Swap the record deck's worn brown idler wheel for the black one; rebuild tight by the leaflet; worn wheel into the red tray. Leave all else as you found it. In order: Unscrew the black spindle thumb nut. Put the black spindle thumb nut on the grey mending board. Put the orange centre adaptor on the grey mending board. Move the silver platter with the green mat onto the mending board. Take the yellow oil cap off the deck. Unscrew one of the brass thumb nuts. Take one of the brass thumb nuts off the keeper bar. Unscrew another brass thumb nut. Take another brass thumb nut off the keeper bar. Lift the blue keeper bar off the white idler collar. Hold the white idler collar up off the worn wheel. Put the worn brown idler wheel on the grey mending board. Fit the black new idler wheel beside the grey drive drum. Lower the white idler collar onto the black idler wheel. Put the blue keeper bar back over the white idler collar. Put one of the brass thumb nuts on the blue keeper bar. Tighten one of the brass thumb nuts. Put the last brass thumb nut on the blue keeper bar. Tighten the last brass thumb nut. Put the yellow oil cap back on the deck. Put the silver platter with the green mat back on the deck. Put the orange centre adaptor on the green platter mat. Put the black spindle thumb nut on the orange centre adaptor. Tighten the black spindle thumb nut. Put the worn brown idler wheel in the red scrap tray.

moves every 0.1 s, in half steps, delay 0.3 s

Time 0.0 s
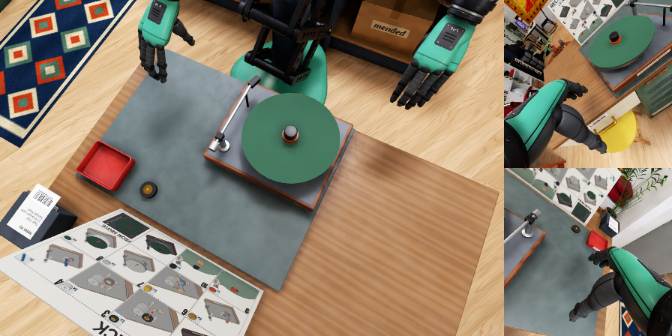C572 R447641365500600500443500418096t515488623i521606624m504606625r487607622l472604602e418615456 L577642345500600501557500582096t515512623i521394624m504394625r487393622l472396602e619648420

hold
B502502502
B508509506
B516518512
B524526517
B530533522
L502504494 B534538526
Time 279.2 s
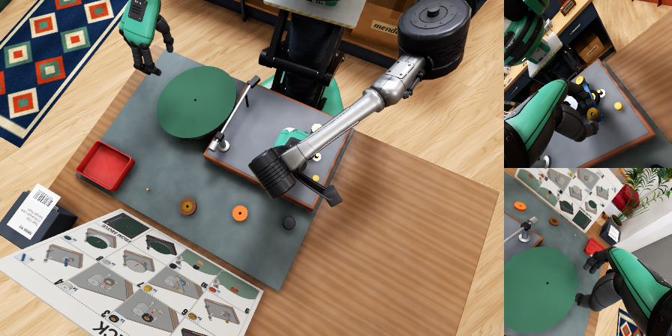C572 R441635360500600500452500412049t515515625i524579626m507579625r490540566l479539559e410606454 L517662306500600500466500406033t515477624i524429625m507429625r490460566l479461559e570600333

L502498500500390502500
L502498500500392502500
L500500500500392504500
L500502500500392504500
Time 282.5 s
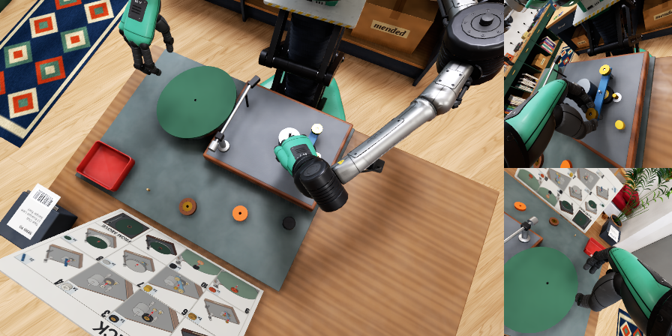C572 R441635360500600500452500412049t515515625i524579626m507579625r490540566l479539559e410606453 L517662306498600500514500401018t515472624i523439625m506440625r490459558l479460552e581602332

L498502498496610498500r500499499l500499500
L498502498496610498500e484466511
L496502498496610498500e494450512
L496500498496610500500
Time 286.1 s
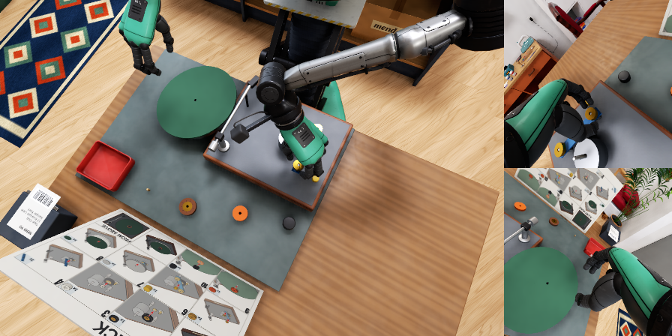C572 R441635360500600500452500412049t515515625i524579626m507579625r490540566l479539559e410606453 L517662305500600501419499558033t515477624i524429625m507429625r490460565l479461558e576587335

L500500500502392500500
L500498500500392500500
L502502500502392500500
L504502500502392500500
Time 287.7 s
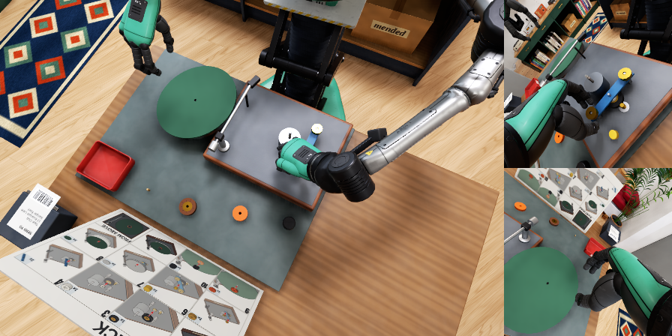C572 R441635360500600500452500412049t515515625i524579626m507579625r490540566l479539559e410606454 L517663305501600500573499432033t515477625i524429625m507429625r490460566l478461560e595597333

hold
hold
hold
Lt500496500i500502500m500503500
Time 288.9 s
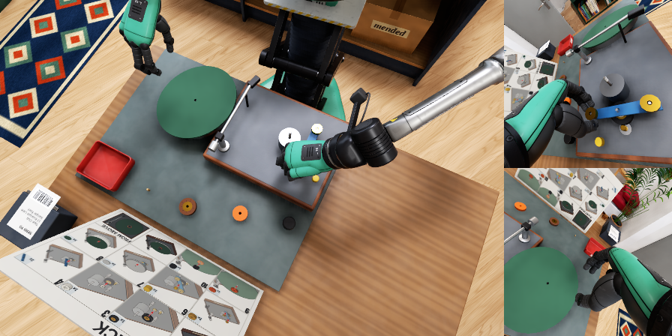C572 R441635360500600500452500412049t515515625i524579626m507579625r490540566l479539559e410606453 L517663305500600500599500483022t515473624i524436625m507437626r490460566l478461560e610590339

Lt500497499i500501499m500503499
Lt500492499i499502499m499506499r500500498l501500499
Lt501491499i499503499r500500497l501500497
L502498500500506500500t501491498
L502500500500542500500t501490497i499505498m500505498r500500497l501500497
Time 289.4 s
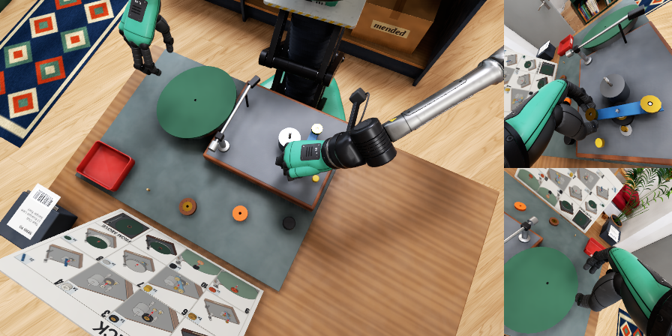C572 R441635360500600500452500412049t515515625i524579626m507579625r490540566l479539559e410606453 L517663305500600500599500483020t515474624i524439625m507438625r490460566l478461560e610590339

L502502498500582498500t500489497i499507498m500507497r500500497
L500502500500604498500m500508497l501500498
L500500500500610500500t499488497i499508498m500509497r500500497l500500498
L502500500500610500500t499487497l500500498
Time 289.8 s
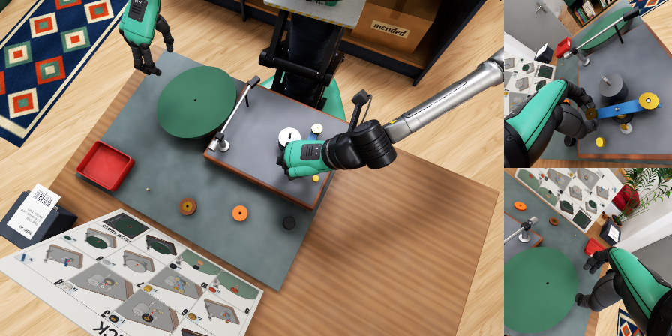C572 R441634360500600500452500412049t515515625i524579626m507579625r490540566l479539559e410606454 L517663305500600500593500464018t516472624i524439625m506439625r490460562l479461556e605594336

L502502500498610498500t499486497r500499497l500500498
L500502500498610498500i498508497l500499498
L500502500498610498500r500499498
L500502500498610498500e408498513
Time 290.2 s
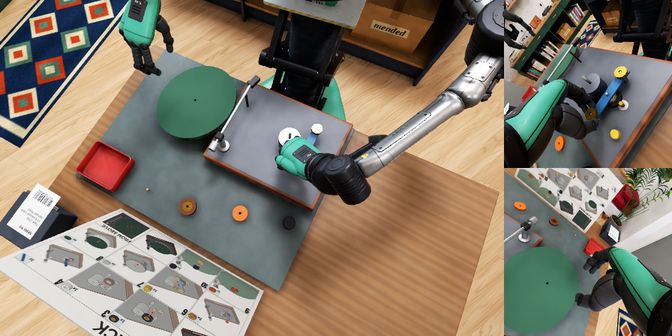C572 R441635360500600500452500412049t515515625i524579626m507579625r490540566l479539559e410606453 L517663306499600500542501409018t516472624i524439626m506439626r490460559l479461554e586600332

L500502500496610496500
L498500500496610496500i499507498r499499499l500499499
L498500500498610496500
L496500500498610498500
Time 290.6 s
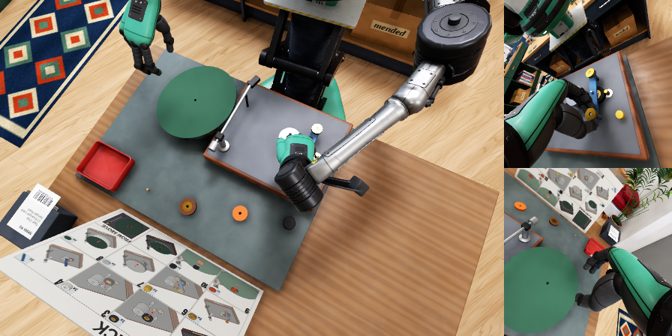C572 R441634360500600500452500412049t515515625i524579626m507579625r490540566l479539559e410606453 L517663306498600501466500406018t516472625i523440625m506440626r490459557l479460552e568600334

L496500500496610498500t498486496r500498499l500499500
L496500500496610500500
L496500500498610500500e524452505
L496498500498610500500
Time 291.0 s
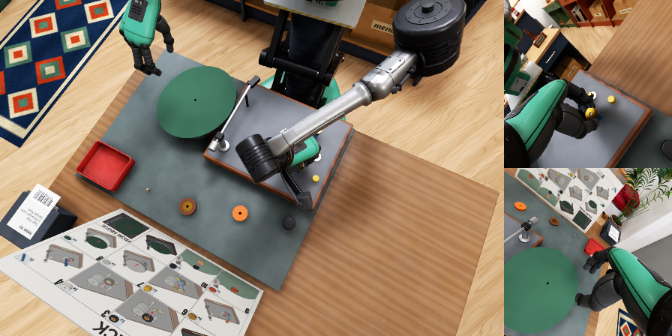C572 R441635360500600500452500412049t515515625i524579626m507579625r490540566l479539559e410606453 L518663305500600501410500457018t517472625i524439626m506440626r490458556l478459551e564596335

L494498502496612500500
L494498502496612500500
L494498502498610500500t497487496m500510495
L494498502498610500500
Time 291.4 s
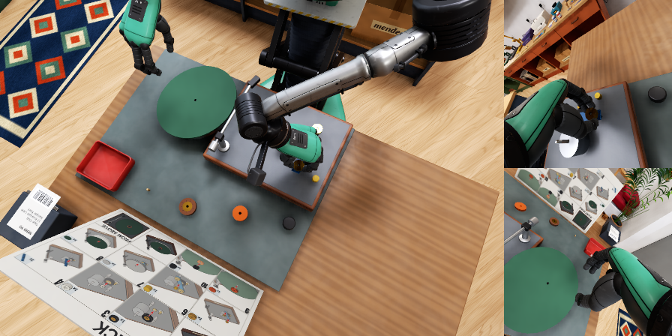C572 R441634360500600500452500412049t515515625i524579626m507579625r490540566l479539559e410606454 L518663305500600501403500523018t516472624i524439626m506439626r490457556l478458551e569589336

L496498504498610502500
L496498504498612502500
L496496504498612502500t501487497m499511496e603502515
L496496504498612502500e605518517
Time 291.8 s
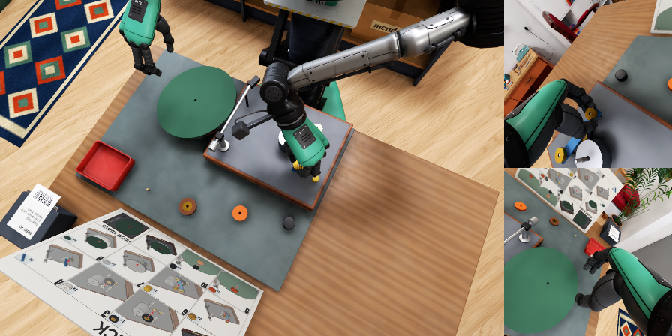C572 R441635360500600500452501412049t515515625i524579626m507579625r490540566l479539559e410606454 L518663305502600500455500589018t514471624i524439626m507438626r490457556l478458551e588583336

L498496504498604502500e597538515
L500496504498566502500
L500496504498528504500
hold
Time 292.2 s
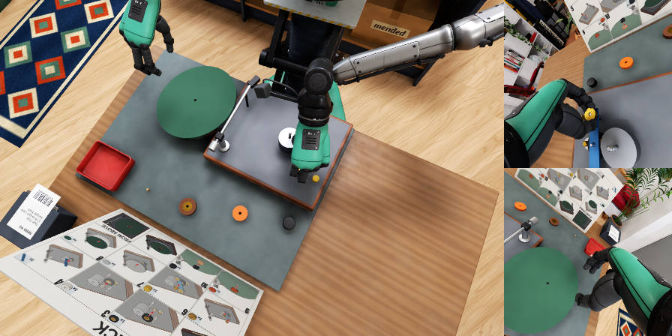C572 R441635360500600500452500412049t515515625i524579626m507579625r490540566l479539559e410606454 L517663305502600500531499595018t513472624i523440625m507439626r490457556l478458551e607587339

hold
L498498502500498500500t501489497i499505498m499508496
L498498504500494500500t500496499i500502499m500503499
L498496504500486500500t500501500i500499500m500499500
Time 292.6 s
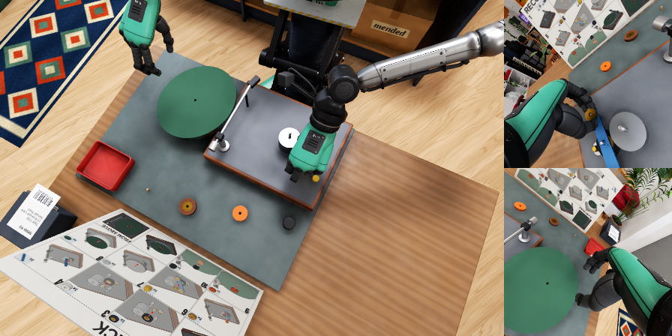C572 R441635360500600500452501412049t515515625i524579626m507579625r490540566l479539559e410606454 L517663305500600499550500587018t514472625i523440625m507439626r490457556l478458551e611589340

L500494504500474502500t500501500i500499500m500499500
L500494502502452502500t500502500i500498500m500499500
L500494502502432500500t500503500i500498500m500499499
L498496502502412500500t500506500i500493500m500494499r500501501l500501501e415482485
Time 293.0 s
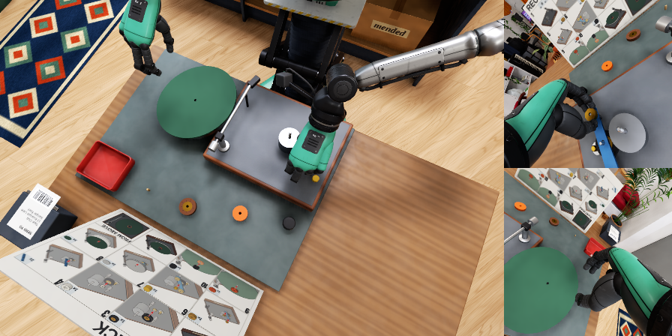C572 R441635360500600500452500412049t515515625i524579626m507579625r490540566l479539559e410606454 L517663305501600499543500590020t514473625i524439625m507437626r490457556l478458551e609588339

L498498502502398500500t501505500i499490500m500492499r500500503l500500503
L498498500500392500500t501502500r500501504l500501504
L500500500500390498500t501499500i500497500m500498500r500503505l501503504
L500500500502390498500i501501500m500501500r500502506l501502505
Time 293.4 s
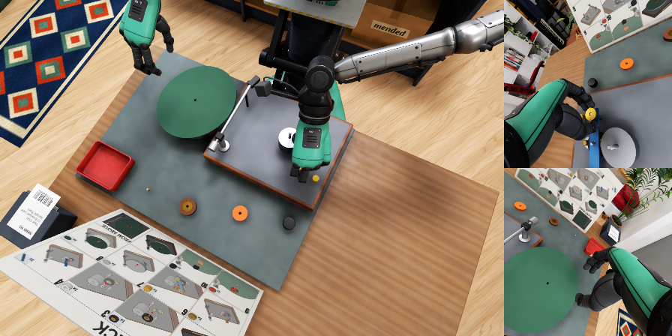C572 R441635360500600500452500412049t515515625i524579626m507579625r490540566l479539559e410606453 L517662305500600500493500600030t514477625i524433626m507432626r490457557l478459552e595585336

L502500500502390500500r500500503e420520499
L502500502502392500500i500501500r500500503
L500502502502392500500r500500502l500500501e434516506
L500500500502392500500
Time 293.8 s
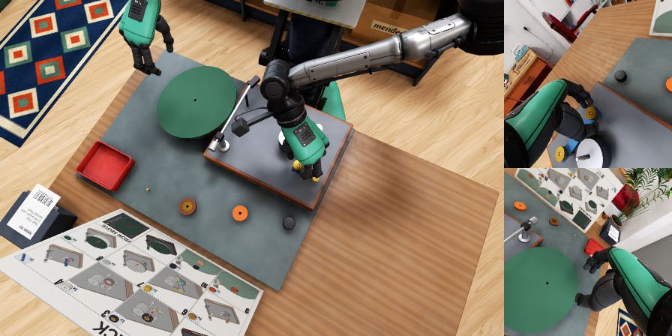C572 R441635360500600500452500412049t515515625i524579626m507579625r490540566l479539559e410606453 L517662305500600500425500566034t515478625i524429626m507428625r490460563l478461557e577588335

L500500498502392500500r500500501
L502502500502392500500l501500501
L502500500502392500500e486532498
L502500500502392502500
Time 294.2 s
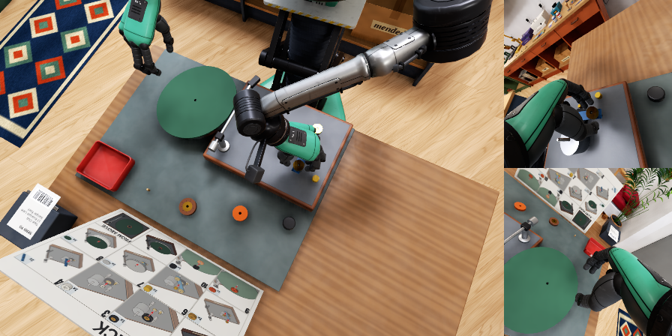C572 R441634360500600500452500412049t515515625i524579626m507579625r490540566l479539559e410606453 L517662305500600500400500494033t515477625i524429626m507429625r490459565l478461559e565594335

L502500498500392502500
L502500498500392500500
L504500498502392500500
L502500500502392502500e578498488
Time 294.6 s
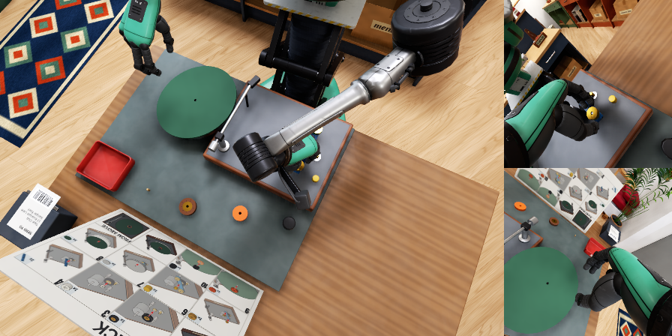C572 R441635360500600500452500412049t515515625i524579626m507579625r490540566l479539559e410607453 L517662306500600500426500433033t515477625i524429626m507429625r490459566l479461560e564599335

L502500500500392502500
L502498500500392502500
L502498500500390504500
L502498498498390504500
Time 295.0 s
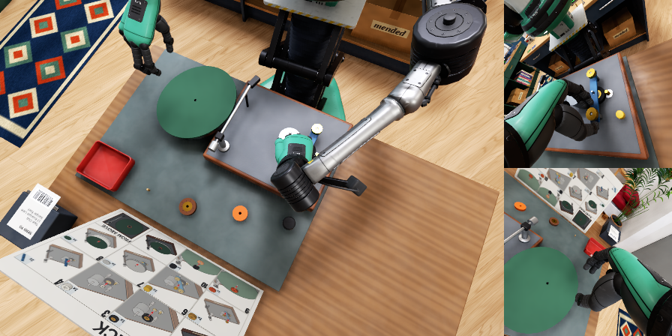C572 R441635360500600500452500412049t515515625i524579626m507579625r490540566l479539559e410606454 L517663305501600501494501400033t515477625i524429626m507429625r490459566l479461560e574601332

L502500500498392502500
L500502500500392502500
L498502502500398504500
L498500504498436506500
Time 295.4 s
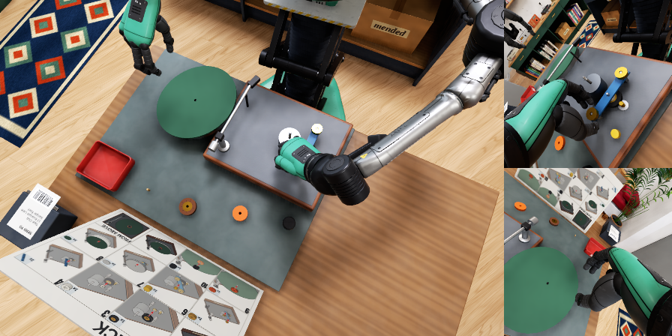C572 R441635360500600500452501412049t515515625i524579626m507579625r490540566l479539559e410606454 L517663305501600500573499432033t515477625i524429626m507429625r490459566l479461560e601597334

L500498504498476504500
hold
hold
Lt500497500i500503500m500503500
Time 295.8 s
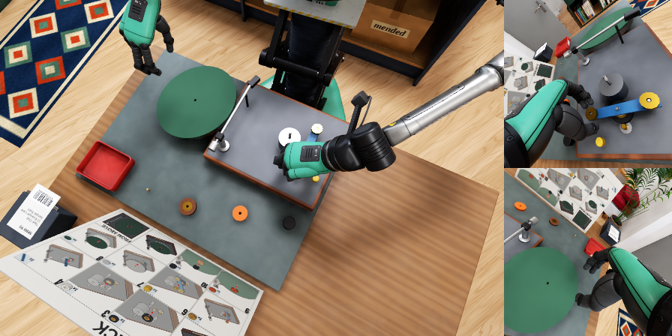C572 R441634360500600500452500412049t515515625i524579626m507579625r490540566l479539559e410606454 L517663306500600500598500483033t515477625i524429626m507429625r490459566l479461560e611593338

Lt500495500i500505500m500505500
Lt500495500i500505500m500505500
Lt500495500i500506500m500505500
Lt500495500i500506500m500505500
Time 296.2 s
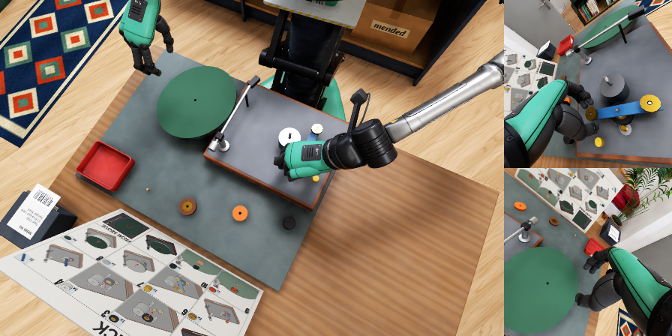C572 R441635360500600500452500412049t515515625i524579626m507579625r490540566l479539559e410606454 L517663305500600500599500483032t515477625i524430626m507430625r490459566l479461560e611593339

Lt500500499i500506500m500505500
Lt500501500i500501500m500506500
Lt500492499i499504499m500503499
L500500500t502480495i499509497m499506497r500500498l500500498
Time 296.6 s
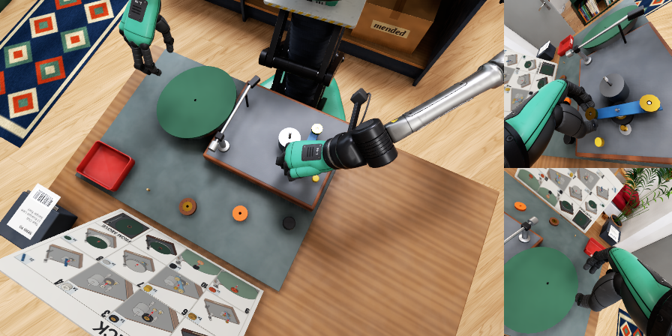C572 R441635360500600500452500412049t515515625i524579626m507579625r490540566l479539559e410606453 L517663305500600500599500483020t515472625i524437626m507437626r490459566l479461560e611593339

Lt502476492i498511496m499508495r500500497
L500500500500506500500l501500497
L500500500498544498500t502478493i498512496m500509496r500500497
L500500500498588498500t503478493i498513496r500500497l501499497
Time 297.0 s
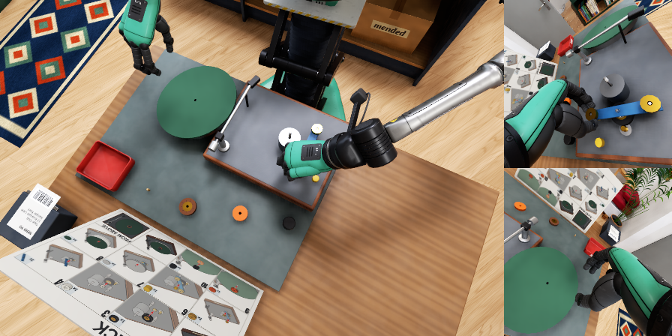C572 R441635360500600500452500412049t515515625i524579626m507579625r490540566l479539559e410606453 L517663305500600500599500483018t515471625i524438626m506439625r490459565l479461559e611593339

L498502500498612498500t503477492i498514495m500511496r500500497
L498502500498616500500t503474491i497515495m499512495r500500497l500500498
L500502502500616498500t502471489i497516494m499513494r500500497l500500498e383516482
L500502502500616498500l500500498
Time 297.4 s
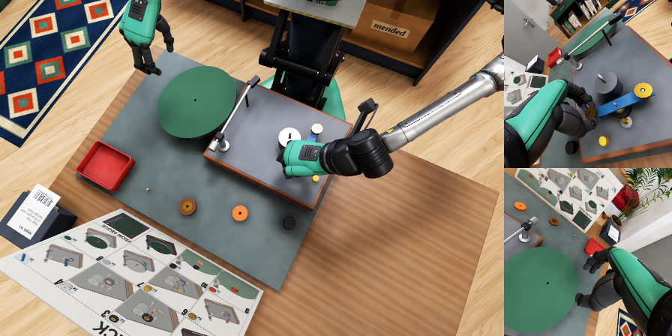C572 R441634360500600500452500412049t515515625i524579626m507579625r490540566l479539559e410606454 L517663305500600499584500445017t515470624i524438626m506439625r490460561l479460555e601599334

L500502502498618498500r500499498l500499498
L500502502498618498500i496516494
L500502502498618496500
L498502500498616496500t501471488m500512495r499499499l500499499
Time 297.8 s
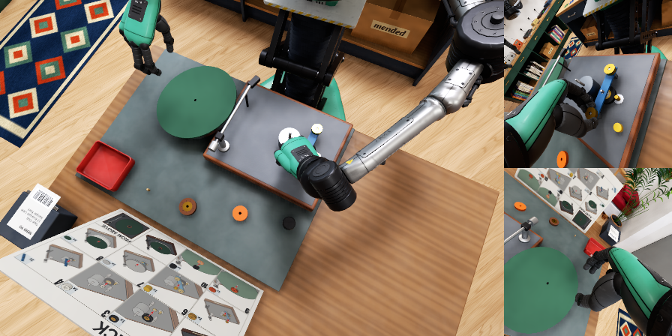C572 R441635360500600500452500412049t515515625i524579626m507579625r490540566l479539559e410606453 L517663305498600500517500401015t516470624i525439625m506440625r490460558l479460553e579602332

L498502500496616498500
L498502500496618498500e478468511
L496500500496618498500t500471489r500499499e490452510
L496500500496618498500e506444510
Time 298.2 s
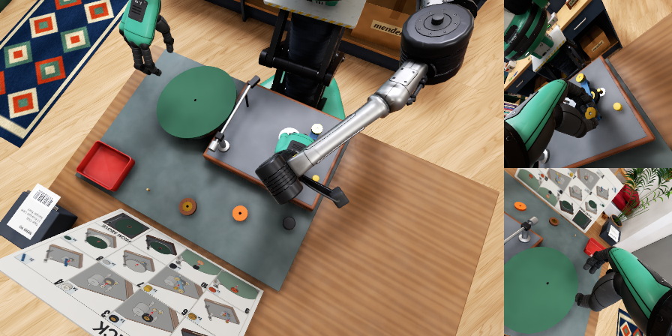C572 R441635360500600500452500412049t515515625i524579626m507579625r490540566l479539559e410606453 L517663305499600501438500421015t517469624i524438626m506440625r490458557l478459551e565601334

L496500500498618498500
L496500500498618500500e538446507
L496500500498618500500
L496500500496618500500e570468500
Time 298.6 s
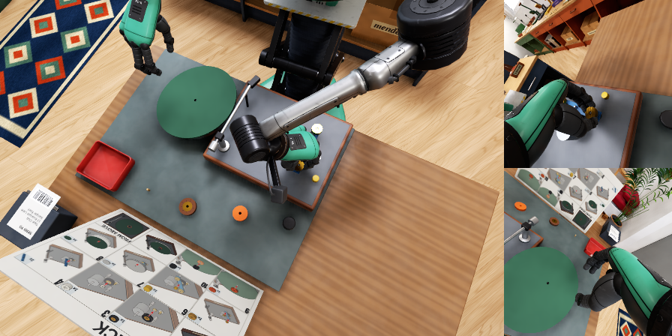C572 R441635360500600500452500412049t515515625i524579626m507579625r490540566l479539559e410606453 L517663305500600501400500492015t517469624i524438626m506439625r490458556l478459551e566591336

L496500500496618500500
L496498500498618502500
L496498500498618502500
L496498500498618502500
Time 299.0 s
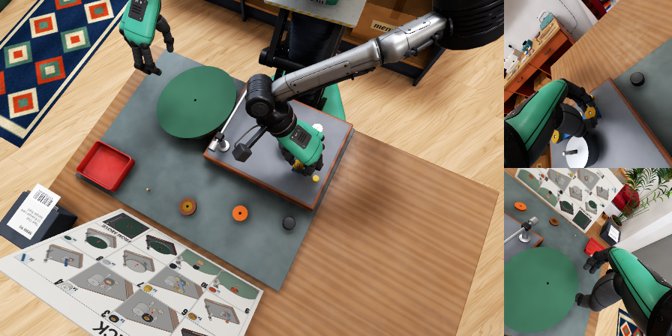C572 R441635361500600500452500412049t515515625i524579626m507579625r490540566l479539559e410606454 L517663305501600501427500569015t515468624i524438626m506438625r490457556l478459551e579584336

L496498500498616500500
L496498500498610500500
L496498500498572502500
hold
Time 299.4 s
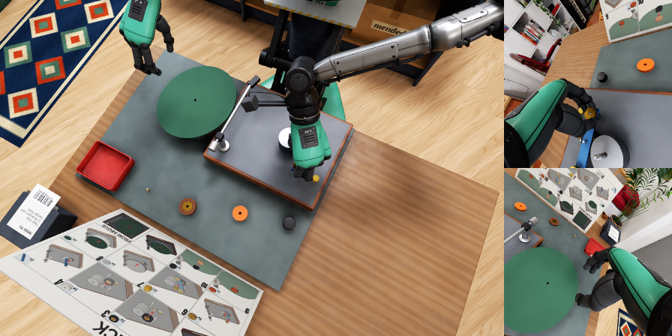C572 R441634360500600500452500412049t515515625i524579626m507579625r490540566l479539559e410606454 L517663305501600501502499600016t514469624i524439626m506438626r490457556l478459551e600584338

hold
Lt498471488
L494498502500504502500
L494498502500516500500
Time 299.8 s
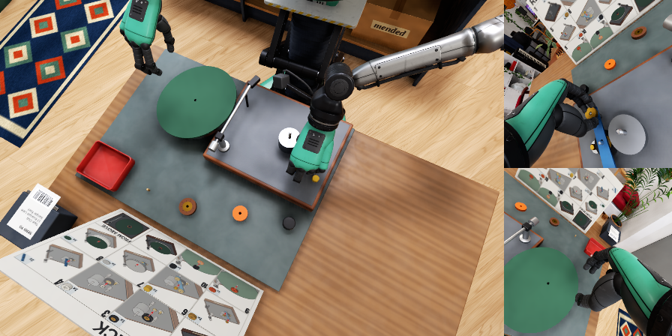C572 R442634360500600500452500412049t515515625i524579626m507579625r490540566l479539559e410606454 L518663305501600500542500591015t518470625i524439626m506440625r490457556l478459551e608586340

L494498500500530500500e524516503
L494498500500538500500t496471488e530528503
L496498500500536502500
L494498500500524502500
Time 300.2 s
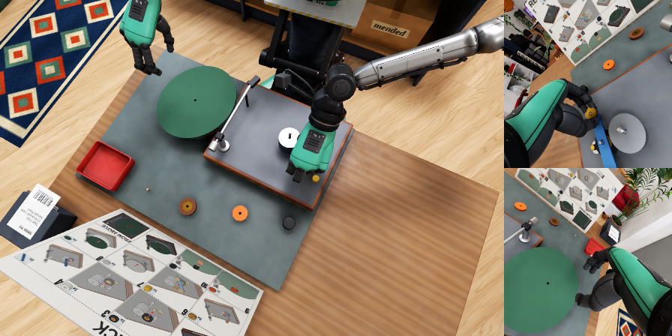C572 R441634360500600500452500412049t515515625i524579626m507579625r490540566l479539559e410606453 L518663305501600499548500587015t518470625i524439626m505440625r490457556l478459551e611588340

hold
L494498502
Lt494470488m500509495
Lt495477492i498512496m500507497
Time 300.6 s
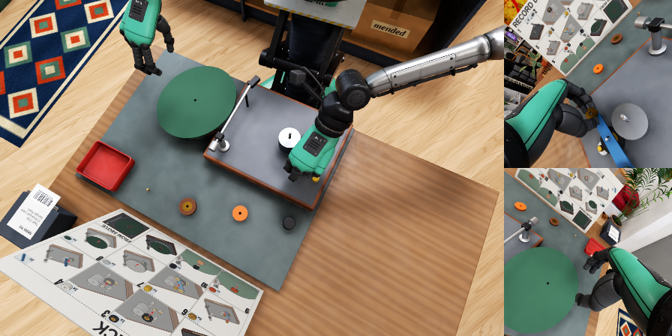C572 R441634360500600500452500412049t515515625i524579626m507579625r490540566l479539559e410607453 L518663305501600499565500576015t519470625i524439626m505441625r490457556l478459551e614591341

Lt498492498i499504499m500503499
Lt500501500i500499500m501500500
Lt500501500i500499500m501499500
Lt499501500i500498500m500498500
Lt500501499i500497500m500498499
Lt500504499i500494500m500494499r500501501l500501501
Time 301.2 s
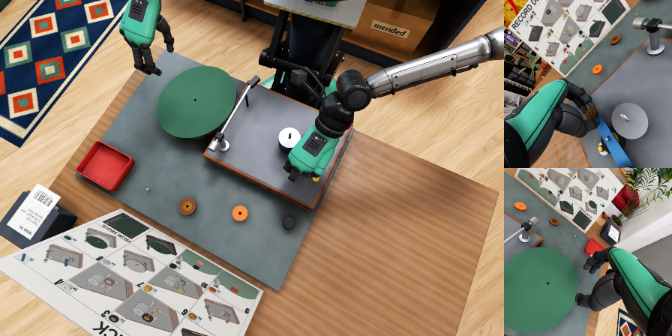C572 R441634360500600500452500412049t515515625i524579626m507579625r490540566l479539559e410607453 L517663305500600499565500576017t519472625i524438626m505441625r490457556l478459551e614591341

Lt498508499i500491500m501488500r500503503l501502503
Lt497505500m501491501r500502506l500502505
Ll500501503
L500498500t499499500r500500503l500500502
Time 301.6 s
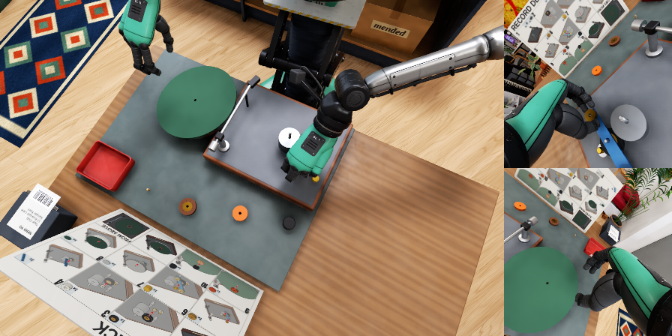C572 R441635360500600500452500412049t515515625i524579626m507579625r490540566l479539559e410607453 L517663305500600499566500575027t518476624i524433626m505435625r490458557l478459552e614591341

L502488500t499499500r500500502l501500502
L502478502r500500502
L500472502r500500502
L502468500500494500500r500500502l500500502
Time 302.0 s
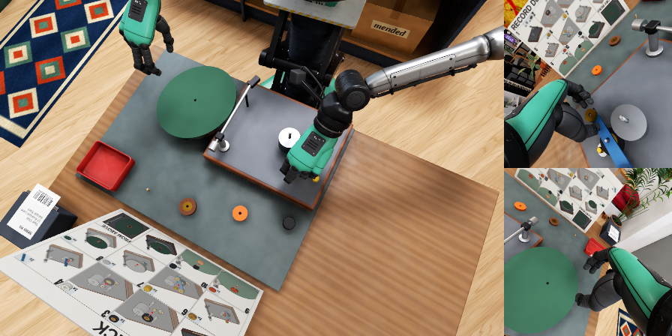C572 R441635360500600500452500412049t515515625i524579626m507579625r490540566l479539559e410607453 L517663305500600500566500575037t516479624i524427626m506428626r490460562l478461556e614591341

L506468496500478500500r500500502
L512472494502460500500l500500502
L514478490502448500500
L514482490500444500500
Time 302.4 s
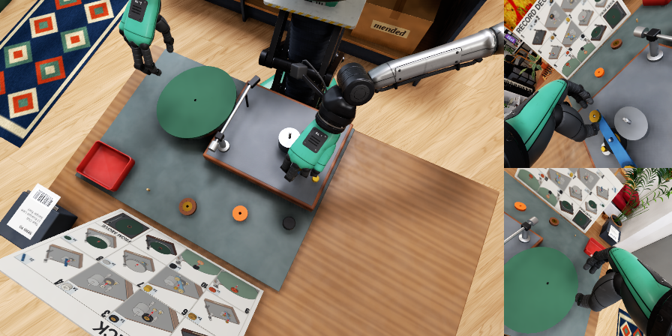C572 R441635360500600500452500412049t515515625i524579626m507579625r490540566l479539559e410607453 L517658305500600499564500576037t515479624i524427626m506428626r490460564l479461558e615589341

L514488492500448498500
L512492494500458498500e476480497
L506496496500476500500
hold
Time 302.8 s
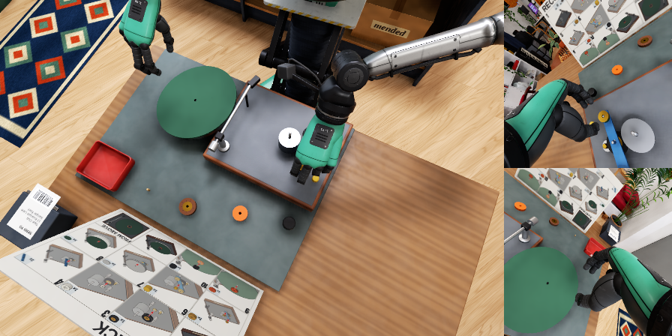C572 R441635360500600500452500412049t515515625i524579626m507579625r490540566l479539559e410607453 L520653303500600500531500595037t515479624i524427626m506428626r490460566l479461560e611586341

hold
hold
L500500500
Lt500503501i500495501m500504498
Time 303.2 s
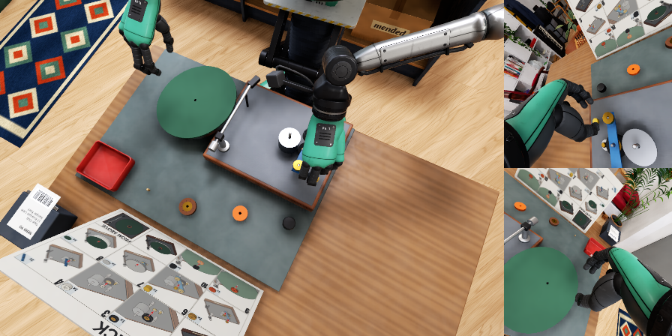C572 R441635360500600500452500412049t515515625i524579626m507579625r490540566l479539559e410606453 L521652302500600500517500599037t515479624i524427626m506428626r490460566l479461560e609584341

Lt500513502i498484502m499517486
Lt500524501i495474500m499527469
Lt500527498i493474497m500523460
Lt500520497i493484496m501511468
Li496493497
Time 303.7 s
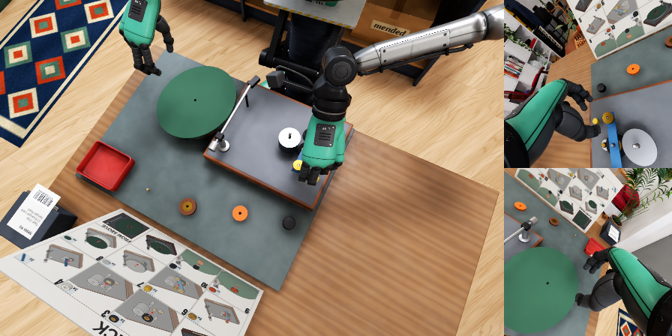C572 R441635360500600500452500412049t515515625i524579626m507579625r490540566l479539559e410606453 L521652302500600500517500599045t515488626i523416628m506440616r490460566l479461560e609584341

Lm500501494
Lm500499495
Li500497499
L504500498500496500500t500491501i500504500m500499498
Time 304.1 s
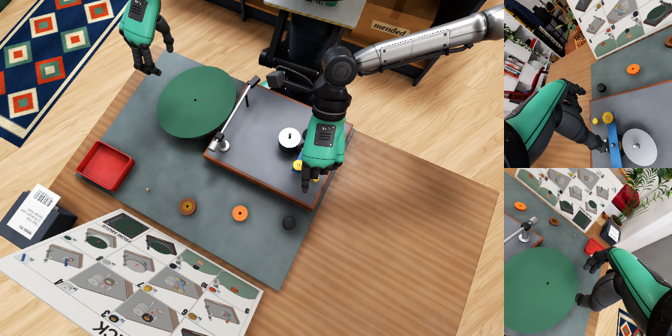C572 R441635360500600500452500412049t515515625i524579626m507579625r490540566l479539559e410606453 L521652302500600500517500599069t515512623i515397625m506457578r490460566l479461560e609584341

L510504496498490500500t500485501i500510500
L514508494496484500500t500486499i500511500
L518510493496480500500t500488494i500507498
L518510493494480500500t500488486i500508490
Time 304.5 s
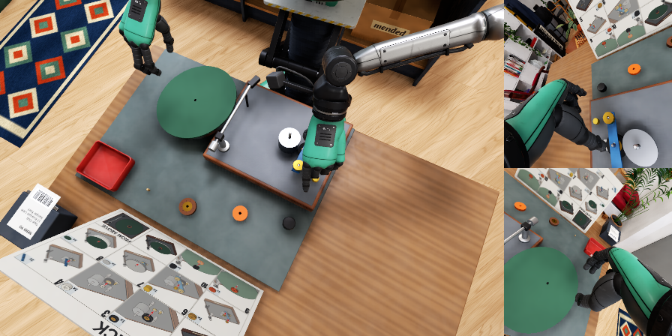C572 R441635360500600500452500412049t515515625i524579626m507579625r490540566l479539559e410606453 L522652302500600500515500599063t515507624i515401626m506456574r490460566l479461560e609584341

L518510493494480500500t501489485i501512483
L516510491496482500500t501491489i501510485
L514512494496484498500t501489495i501509492
L512514496496488498500t501492498i501510498
